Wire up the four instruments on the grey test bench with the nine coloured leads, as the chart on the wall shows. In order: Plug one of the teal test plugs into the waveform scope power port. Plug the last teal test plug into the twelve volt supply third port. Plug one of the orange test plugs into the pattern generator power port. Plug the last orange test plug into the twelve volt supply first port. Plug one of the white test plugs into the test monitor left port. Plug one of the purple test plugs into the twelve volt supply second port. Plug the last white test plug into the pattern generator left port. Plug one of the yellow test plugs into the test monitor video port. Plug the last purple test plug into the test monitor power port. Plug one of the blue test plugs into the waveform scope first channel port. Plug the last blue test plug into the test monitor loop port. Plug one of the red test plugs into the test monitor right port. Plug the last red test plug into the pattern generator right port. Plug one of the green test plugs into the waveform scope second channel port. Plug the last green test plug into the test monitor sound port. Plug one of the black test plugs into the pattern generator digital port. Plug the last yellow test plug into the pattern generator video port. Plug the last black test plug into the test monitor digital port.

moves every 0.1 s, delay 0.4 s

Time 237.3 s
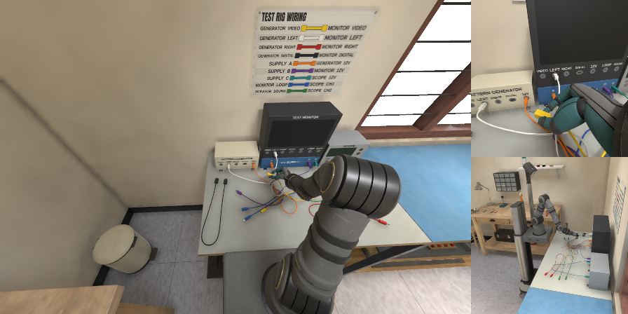C545 R544649370439568540555500584001t513528604i514547605m506538553e547554287 E497545

R497491516501538500500
R497490517501537499500
R496491519500536499500
R496496524499530499500
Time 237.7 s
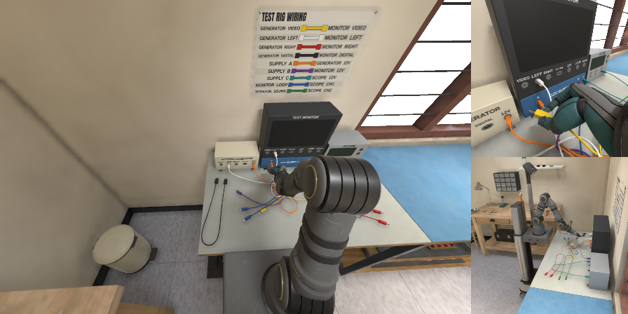C545 R544647377462567563586500552001t513528604i514547605m506538553e538553288 E497545

R496501529499521500500
R497505530500512500500
R499506526
R500504517
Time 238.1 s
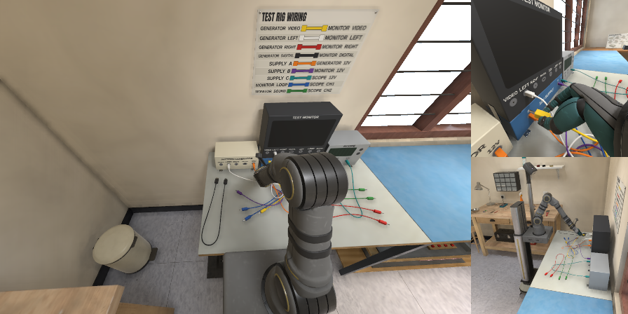C545 R544644384491567574599500512001t513528604i514547605m506538553e530556293 E497545

hold
hold
hold
hold
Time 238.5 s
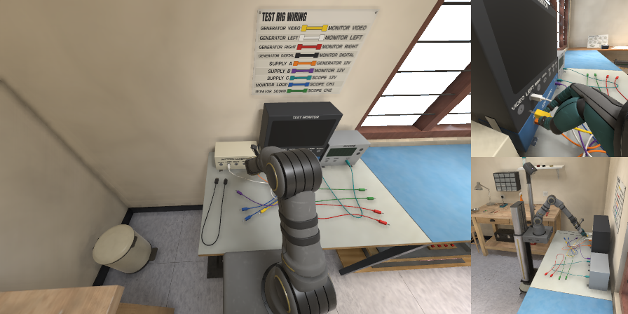C545 R544646392499567574600500501001t513528604i514547605m506538553e528562301 E497545

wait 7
R501500503497500500500
R501500506495500500500
R501500508494500500500
R501500507
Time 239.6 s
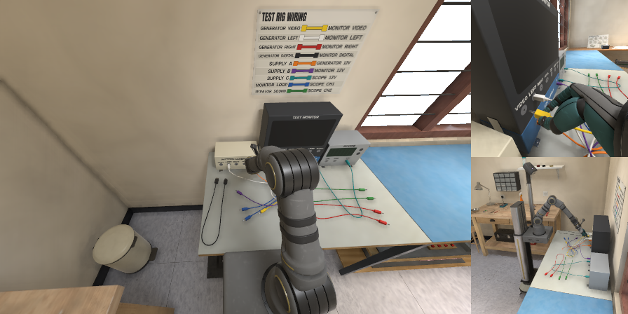C545 R544646393499567575600500502001t513528604i514547605m506538553e528562301 E497545

R501500507497500500500
R501500506
R500500508t504517494m500500499
R500500508
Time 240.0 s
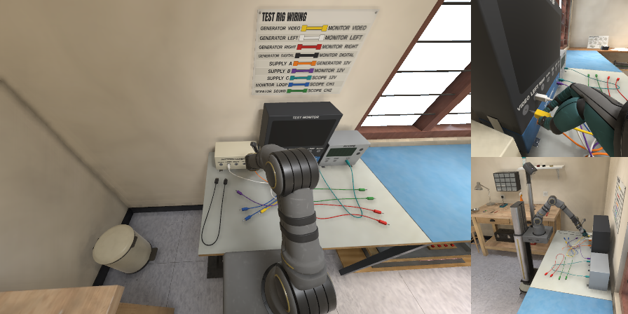C545 R544646395499571571600500501001t513528604i514547605m506538553e528563302 E497545

R500500506
hold
hold
hold
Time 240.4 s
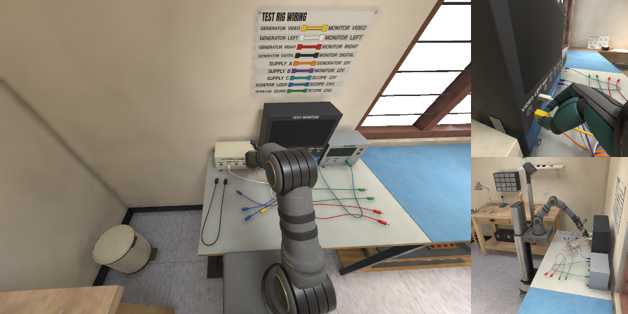C545 R544647397499572570600500501001t514528604i514547605m506538553e528564304 E497545

hold
R499500503t504521491i504480490
Rt506531483i507470481m500500501
R499499504t506534480i508468478
R499499505501499500500t506534480i508466478
R499500506
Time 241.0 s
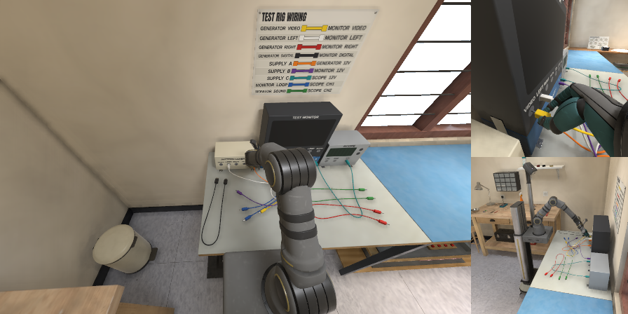C545 R544647398499572570600500501001t513529604i513547605m506538552e528565304 E497545

R499500507m500500499
R499500506500500500500
R499500507t505532481i508465476
R499501508
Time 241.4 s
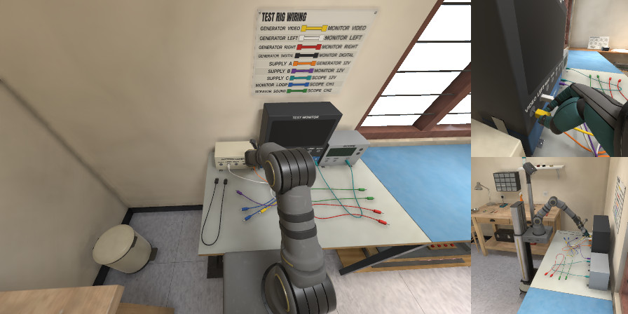C545 R543647399499571570600500502000t514530603i513548605m506538553e528565305 E497545

R498501508
R498500508
R498500507
hold
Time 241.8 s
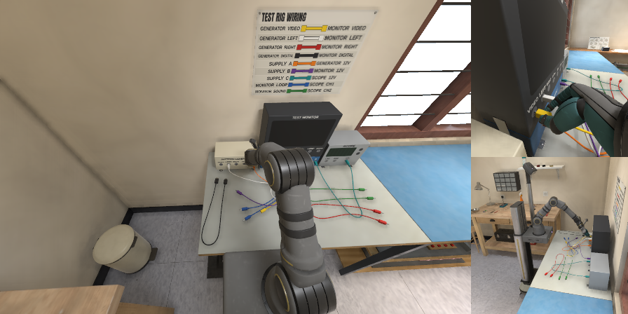C545 R543647400499572570600500501000t513531603i513548605m506538552e528566306 E497545

hold
R497501507
R497501508
R496501509
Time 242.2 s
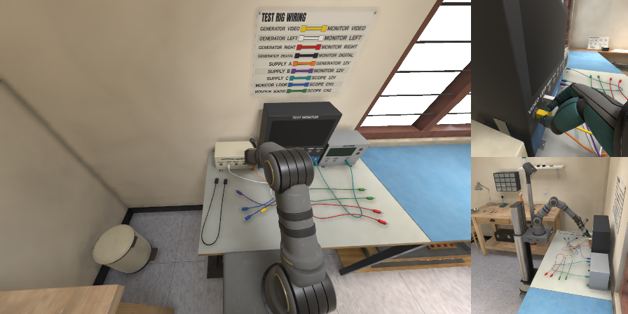C545 R543647401500572570600500501000t512531603i513548605m506538552e528566306 E497545

hold
R497500506
Rt508531482
hold
hold
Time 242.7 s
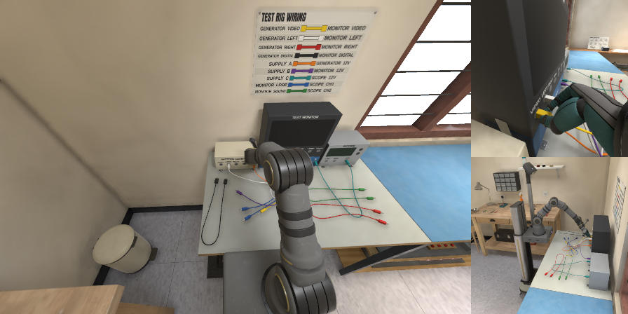C545 R543647401500572570600500501000t512531603i513549605m506538552e528566307 E497545

R498501504
R499501501
R499501500
R499500498
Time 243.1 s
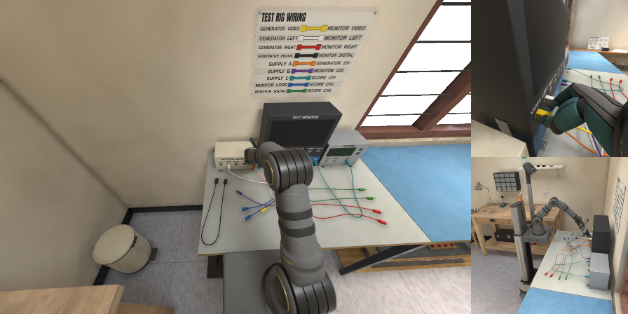C545 R543647401500572570600499501000t512531603i513549605m506538552e528566307 E497545

hold
R499500499
hold
hold
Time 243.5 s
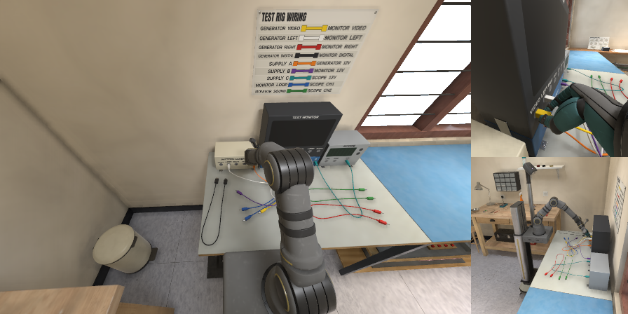C545 R543647400499571570600500501000t514531603i513548605m506538552e528566306 E497545

Rt502517493i504480491
R499500500500500500500t499500500i500499500
Rt500499500i500501500
Rt500499500i500501500
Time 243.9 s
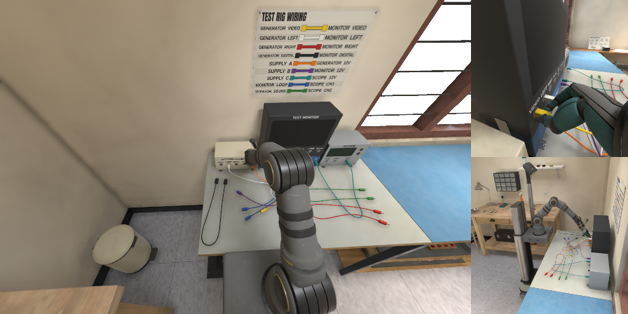C545 R543647400499571570600500502000t515531603i514548605m506538552e528566305 E497545

Rt500498499i500501499
R500498499t500497500i500501499
R501488490t500491501i500508499m500499504
R499477481500499500500t499490501i500512499m500499503
